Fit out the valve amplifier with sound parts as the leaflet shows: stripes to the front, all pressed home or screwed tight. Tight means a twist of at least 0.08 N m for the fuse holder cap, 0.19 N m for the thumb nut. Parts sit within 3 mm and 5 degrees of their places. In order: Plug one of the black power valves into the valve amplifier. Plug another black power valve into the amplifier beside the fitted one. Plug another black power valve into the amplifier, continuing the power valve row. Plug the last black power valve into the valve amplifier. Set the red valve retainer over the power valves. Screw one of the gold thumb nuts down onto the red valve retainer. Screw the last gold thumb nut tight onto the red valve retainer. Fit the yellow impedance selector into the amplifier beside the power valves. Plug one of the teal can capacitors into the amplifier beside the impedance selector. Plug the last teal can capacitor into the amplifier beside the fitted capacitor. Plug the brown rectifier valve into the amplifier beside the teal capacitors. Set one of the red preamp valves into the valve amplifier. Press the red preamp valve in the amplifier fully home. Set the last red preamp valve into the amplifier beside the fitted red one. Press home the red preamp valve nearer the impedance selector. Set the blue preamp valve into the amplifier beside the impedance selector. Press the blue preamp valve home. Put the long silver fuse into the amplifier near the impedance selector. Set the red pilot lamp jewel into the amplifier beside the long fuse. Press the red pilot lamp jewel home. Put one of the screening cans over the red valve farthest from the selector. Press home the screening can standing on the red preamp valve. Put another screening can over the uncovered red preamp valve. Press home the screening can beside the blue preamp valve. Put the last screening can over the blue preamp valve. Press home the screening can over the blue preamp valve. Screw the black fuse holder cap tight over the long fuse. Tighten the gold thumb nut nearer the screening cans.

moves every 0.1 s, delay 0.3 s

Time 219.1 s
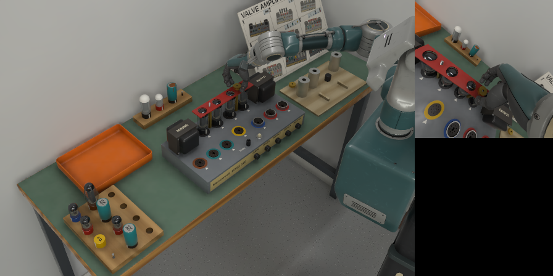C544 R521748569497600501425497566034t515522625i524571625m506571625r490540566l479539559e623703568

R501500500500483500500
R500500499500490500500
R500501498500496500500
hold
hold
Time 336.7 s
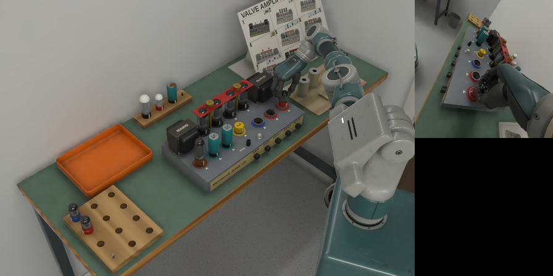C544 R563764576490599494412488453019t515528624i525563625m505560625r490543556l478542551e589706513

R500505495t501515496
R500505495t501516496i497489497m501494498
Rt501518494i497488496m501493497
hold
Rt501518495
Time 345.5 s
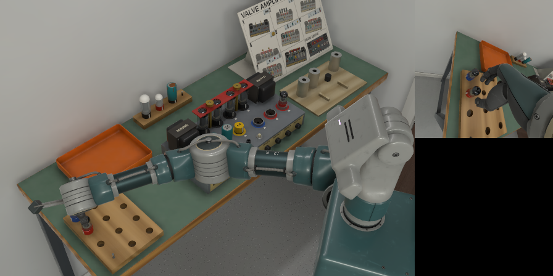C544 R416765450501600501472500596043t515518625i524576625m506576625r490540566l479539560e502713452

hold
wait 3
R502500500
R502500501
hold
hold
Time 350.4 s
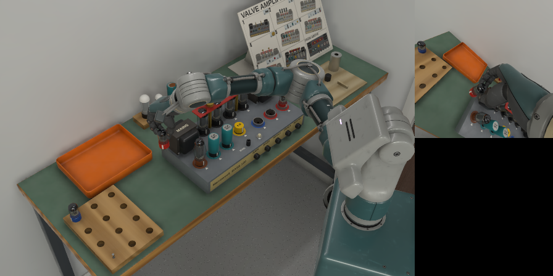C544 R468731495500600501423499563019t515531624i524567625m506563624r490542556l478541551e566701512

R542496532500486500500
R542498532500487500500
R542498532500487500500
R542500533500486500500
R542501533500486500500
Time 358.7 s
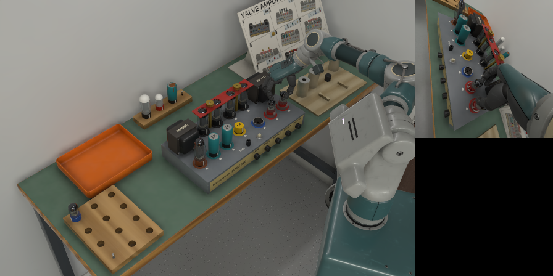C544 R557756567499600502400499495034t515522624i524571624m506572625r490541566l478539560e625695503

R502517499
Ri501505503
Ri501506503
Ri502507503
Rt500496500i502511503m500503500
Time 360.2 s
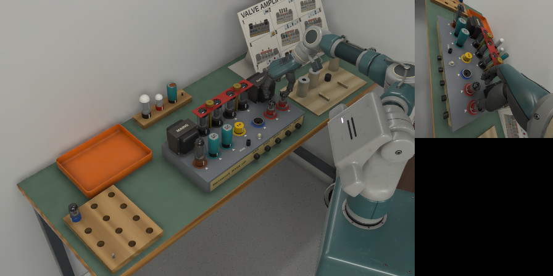C544 R555751565499600502400500496046t515518624i524582626m506576625r490541566l478539560e626695502

R455491469500507500500
R456492469500508500500
R456494469500508501500
R455495469499508501500
R455497469499508500500
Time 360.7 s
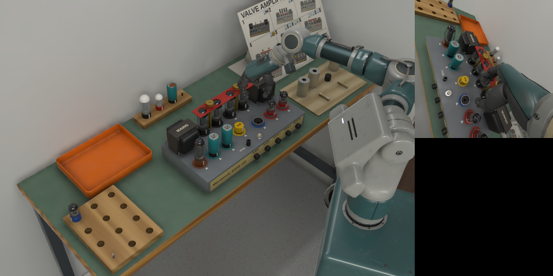C544 R536743552501600502400501507043t515518624i524576625m506576625r490541566l478539560e624693503

R456498469500508500500
R456498468500507500500
R456498468500507501500
R456500469500508500500
R456500469500508500500
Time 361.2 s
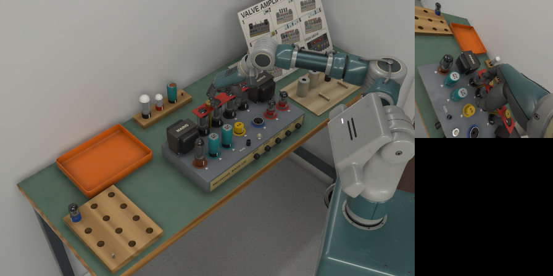C544 R510740534501600502403500522043t515518624i524576625m506576625r490541566l478539560e612695509

R456501469501508500500e455508508
R456501469501508501500e454507504
R456501469500508501500
R456504469500507500500
R456503469500507500500
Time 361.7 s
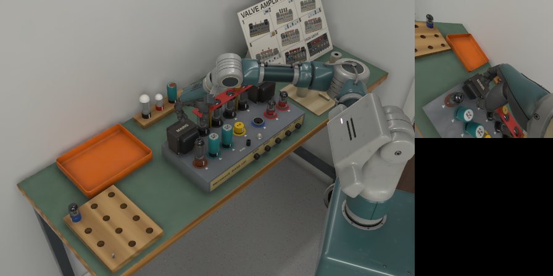C544 R485741517501600502407500536043t515518624i524576625m506576625r490541566l478539560e590701513

R456504469500508500500
R456504469501508501500
R456505469501507501500
R457506469501507500500
R457507469500507500500e452502476
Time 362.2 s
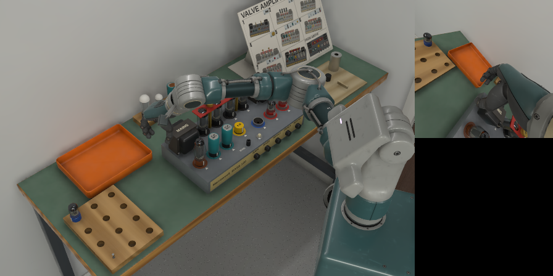C544 R464742502501600501412500548043t515518624i524576625m506576625r490541566l478539560e562706511

R457508469500507501500
R457509470501508501500
R457510470501508501500
R457511470500507501500
R458514470500507500500
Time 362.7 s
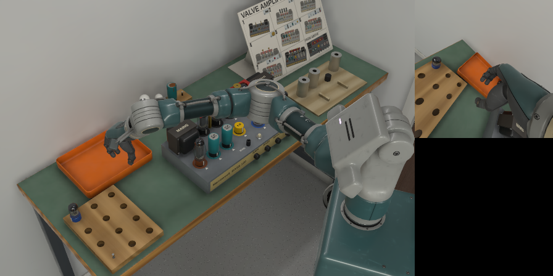C544 R439746486501600501419500559043t515518624i524576625m506576625r490541566l478539560e535708498

R459518471501507500500
R464522474501506501500
R470526479500505501500
R482525488500503501500
R494521494
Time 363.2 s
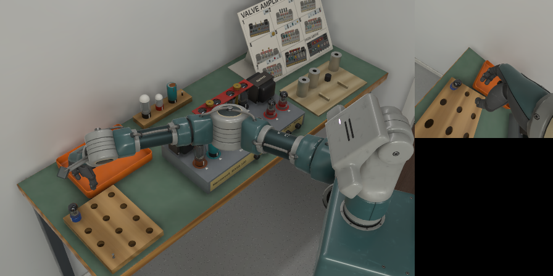C544 R414754468501600501430500571043t515518624i524576625m506576625r490541566l478539560e512710473

R500512499
R501505500
hold
hold
hold
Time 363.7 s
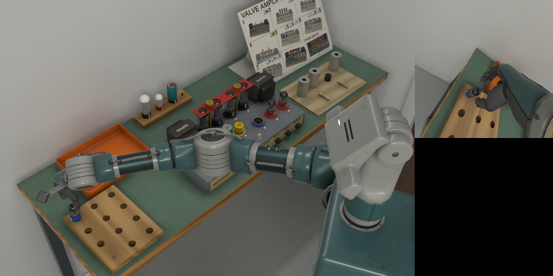C544 R405765462501600501433500574043t515518624i524576625m506576625r490541566l478539560e505713458

hold
R502499499
hold
R502499499
R502499499
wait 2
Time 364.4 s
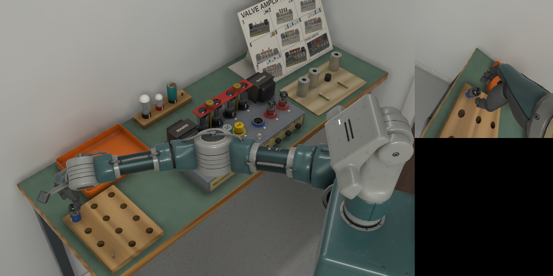C544 R405766462500600501433500574043t515518624i524576625m506576625r490541566l478539560e505714458

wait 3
R501505498t500504500i500495500m500495500
R500512497
R500515498i500495500
R501513498t500503500i500495500m500495500
R502508499t500503500i500495500
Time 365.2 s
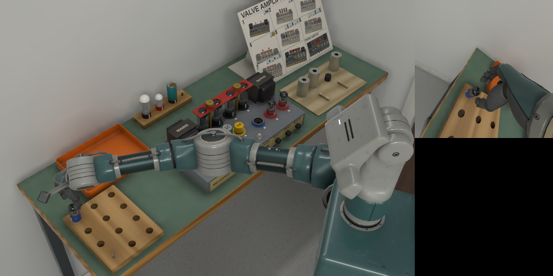C544 R405767462501600501433500574041t515519624i524575625m506575625r490541566l478539560e505714458

Rt500503500i500495500m500495500
Rt500503500i500495500m500495500
Rt500504500i500495500m500495500
Rt500504500i500495500m500495500
Rt500499500i500499500m500495500
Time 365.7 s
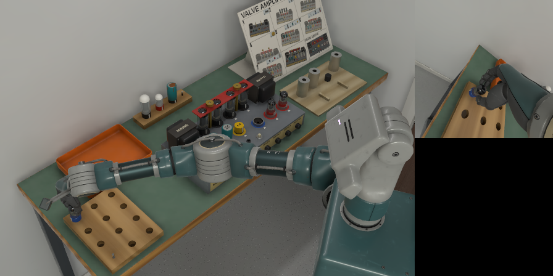C544 R405772462501600501433500574028t515524624i524567625m506567625r490541566l478539560e505717456

Rm500498500
Rt501509498i499495498m500498498l501500499
Rt501516497i499492498m500496498r500500497l501500497
Rt501515497i499493498
Rt501515497i499492498m499495498r500500497
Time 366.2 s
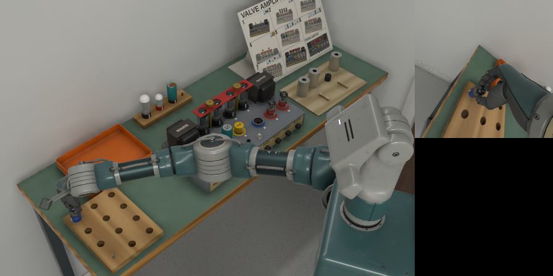C544 R405772462501600501433500574024t515524624i524563626m506561626r490541566l478539560e505717456

Rt501513497r500500497l501500497
Ri498491497
Rm500495498r500500497
Rr500500497l500500498
R501498498e498496497
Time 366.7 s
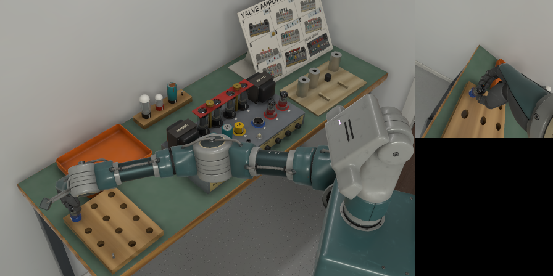C544 R405772462501600501433500574020t515527624i524563626m506561625r490540562l479539556e505717456

R502489498
R503478500t502513496r500501498l500501498
R510468505500498500500
R518462511500495500500
R529463518500491500500t502514496i499490497r499501499l500501499
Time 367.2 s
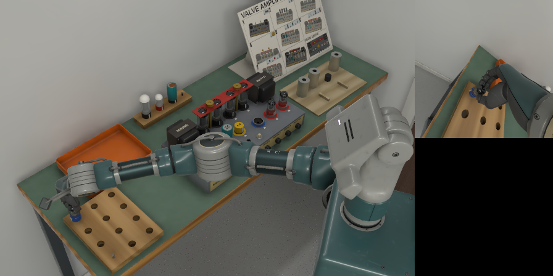C544 R405771462500600501433499574020t514527624i524563626m506561625r490540559l479539553e505715457

R537468522500488500500t502516496m500494498e532490553
R542473525500487500500t502518495i498488496r499501499
R543477526500486499500t502519494m500493497r500502499l500501500
R544481527500486499500
R545483527499485499500
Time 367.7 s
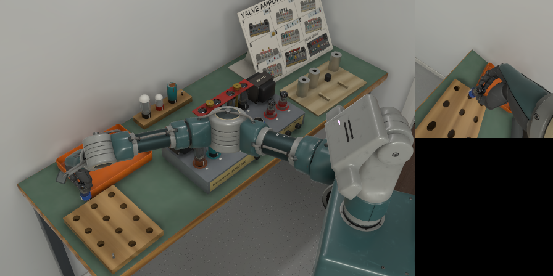C544 R414754468500600502426499567020t515527624i524563626m506561625r490541557l478541551e515710478

R545485527499485499500
R545487528500485500500e550494529
R545488528500485500500t502516496i498489497m500495498
R546489528500485500500t502518495i498488496m500494497
R546490528500485499500t502519495
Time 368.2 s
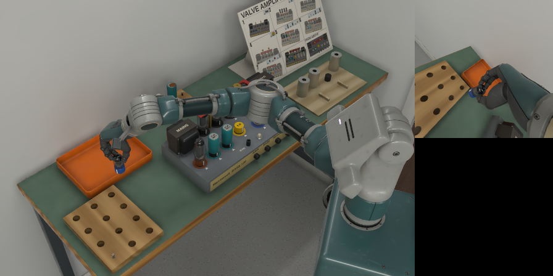C544 R437743483500600502411499546019t515527624i524563626m506560625r490543556l478542551e539708501

R546492529499485499500t501513497i499491497m500496498
R546493529499485500500t502515496i498490497
R546494528500485500500t502517495i498489496m500494498
R546494528500485500500t502515496i498490497m500495498
R545495529500485500500t502513497i498491497m500496499
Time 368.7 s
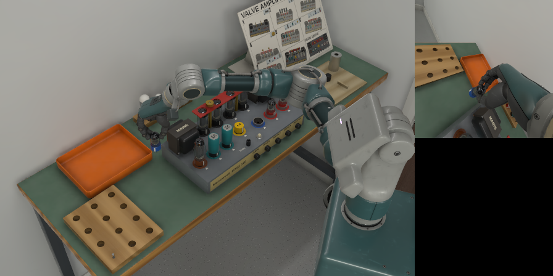C544 R463737501499600502401499517019t515527624i524563626m506560624r490543556l478542551e567705512

R546497529500485499500t502514496i498490497
R546498529500485500500i498491497
R546500529500485500500
R546500529500485500500t502513497
R546502528500485500500
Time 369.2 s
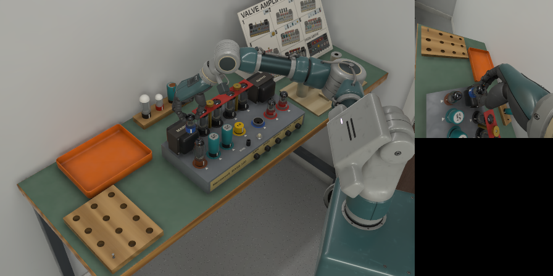C544 R488735518499600502401499489020t515527624i524563626m506561625r490543556l478542551e592701513

R546504528500485500500
R545506528500484500500
R545509528500484500500
R544513528501485499500
R543517527501486499500t501516496i499490497
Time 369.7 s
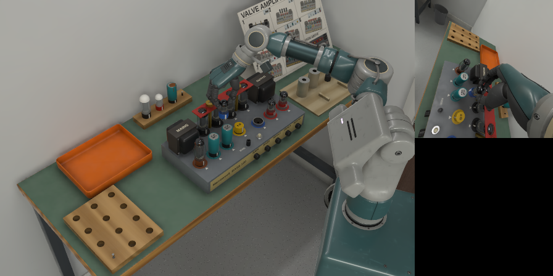C544 R513736535498600501407498462020t515527624i524563626m506560625r490543556l478542551e607697510

R537524523500488500500t501514496i499491497
R530530517500490500500
R518529509t501513497
R508524503501498499500
R502513499
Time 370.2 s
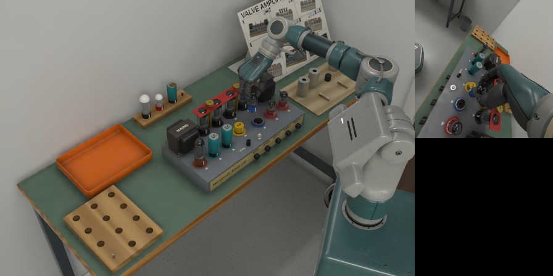C544 R533743549498600501419499441020t515527624i524563626m506560625r490543556l478542551e609696510

hold
hold
hold
hold
hold
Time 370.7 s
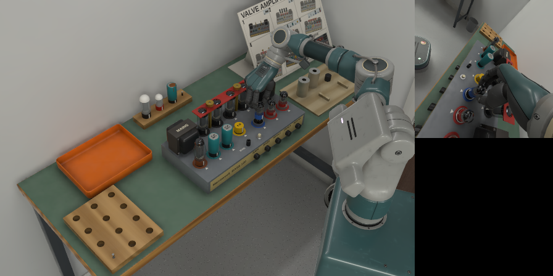C544 R540755554498600501424499435020t515527624i524563625m506560625r490543556l478542551e608697510

hold
hold
hold
R500500498
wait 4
R500500499501500501500
R500502499
R500503499
R500504498t502514496
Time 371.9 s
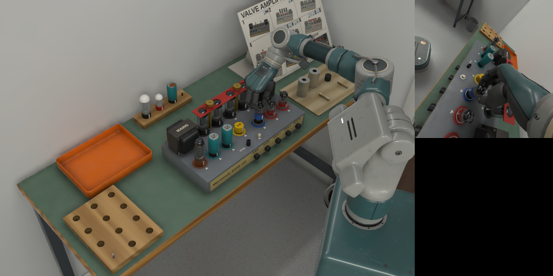C544 R540755553498600501424500435020t515527624i524563625m506560625r490543556l478542551e608697510

R500504498
R501504498
R501503499
R501503499
R500504498
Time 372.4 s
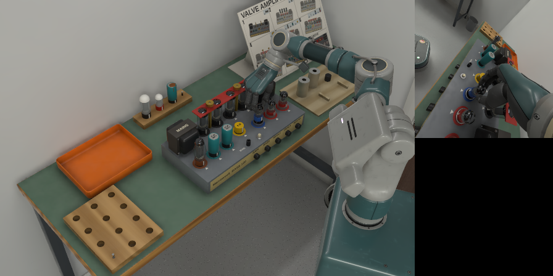C544 R539757554498600502424499435020t515527624i524563625m506561625r490543556l478542551e608697510

R500504498
R501504498
R501503499
hold
hold
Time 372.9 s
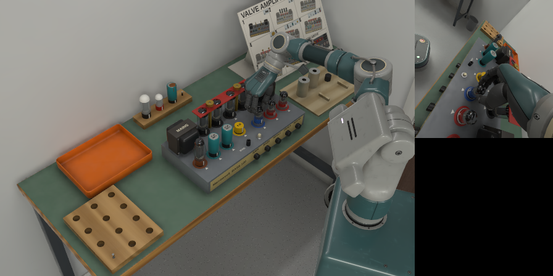C544 R539760554498600502424500435020t515527624i524563625m506561625r490543556l478542551e608697510

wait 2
R501500498500501500500
R500501498
R500503498
R500504498
R501506498t503514496i498490497
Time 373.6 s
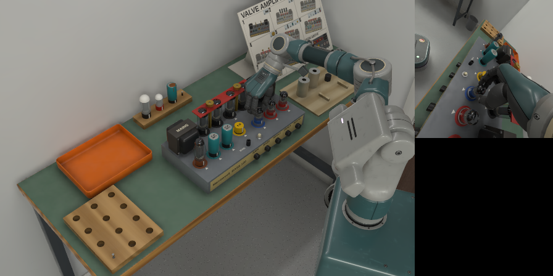C544 R539761554498600502423500436020t515527624i524563625m506561625r490543556l478542551e608697510

Rt503517496m499495498
Rt503519495i498489497m499494498
R500505499t503520495i498488497
hold
Rt503515496i498491497m500496498
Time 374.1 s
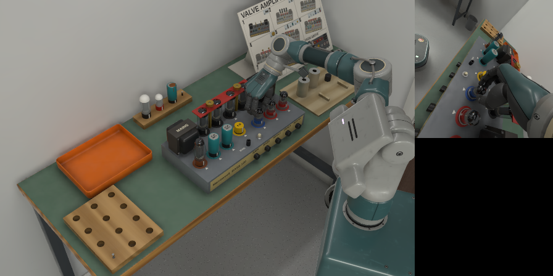C544 R539762554497600502423499436019t515527624i524562625m506560625r490543556l478542551e608697510

Rt501505499i499497499m500499499
R500504499t500499500i500501500m500501500
Rt500499500i500501500
Rt500498500i500502500m500502501
Rt500498500i500502500m500503500
R501497498t500494500i500508500m500508500r500499501l500499501
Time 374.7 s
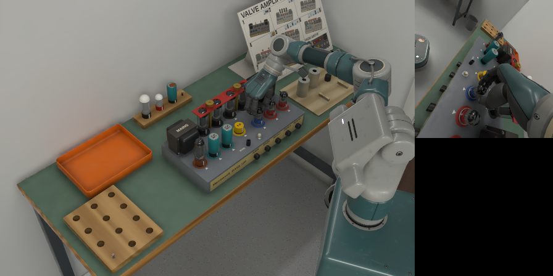C544 R539763554498600502423499436021t515525624i524564626m505560624r490543556l478542551e607698510

R501490498m500510500r500499502l500500503
R501483498t501497501r500498506l500499504
R500481498t501501501m501504501r500499504l501498506
R500482498t501502500r500498506
R500489499r500499505l500499502
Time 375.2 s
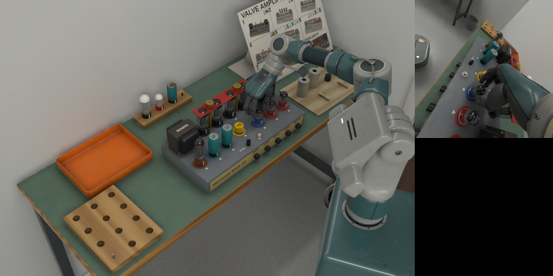C544 R539761554498600502423500436035t514520624i524571626m506569625r490542557l478542553e608697510

Rl500500502
hold
Rr500500501
R501499499500499500500
R502499502500492500500l501499501
R503499507500486500500
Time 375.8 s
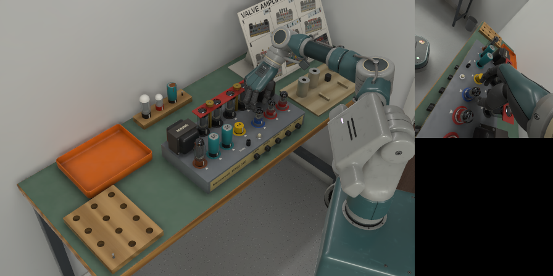C544 R539755554498600502423499436035t515522624i524572626m507572626r490540565l478540559e609696510

R503500509501483499500
R503500509501482499500
R503500508500482499500e465508507
R503500507500483499500e464505505
R502500504500490500500e475505502
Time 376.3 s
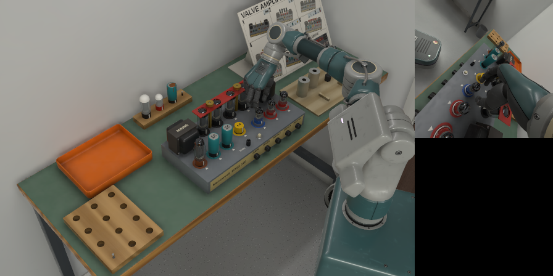C544 R540755557498600502438500421035t515522624i524572626m507572626r490540566l479539560e601700512

R502504499
R503506498
R502508498
R500510499501500499500
R500513500
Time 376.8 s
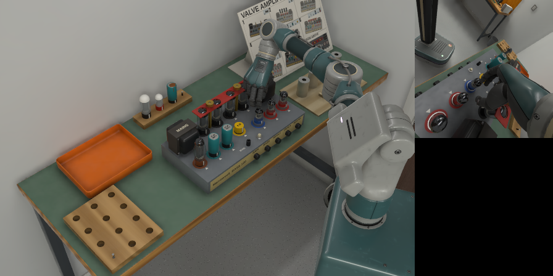C544 R541756560498600500454499411035t515522624i524572625m507572626r490540566l479539560e589703513

R500515500
R502517501i501504501
Ri501505502
Ri501507503
Ri501508504
